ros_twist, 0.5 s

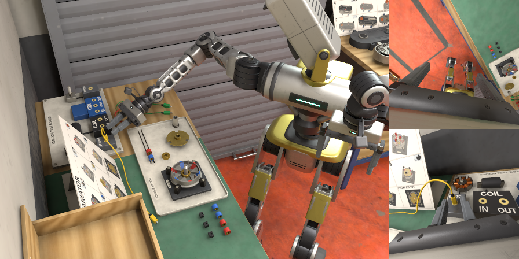R 270 -654 78, 84 -40 -37, -43 -90 0, 30. L 373 153 387, 0 0 -100, 0 -100 0, 110. Base. Camera 1165 158 1096, -67 -35 -66, -46 89 0

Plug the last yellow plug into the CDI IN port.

right_twist: {linear: {x: 0.004, y: 0.017, z: 0.070}, angular: {x: -0.03, y: -0.07, z: -0.38}}
right_gripper: {position: 0.030}
left_twist: {linear: {x: 0.000, y: 0.000, z: 0.000}, angular: {x: 0.00, y: 0.00, z: 0.00}}
left_gripper: {position: 0.110}
cmd_vel: {linear: {x: 0.000, y: 0.000}, angular: {z: 0.000}}
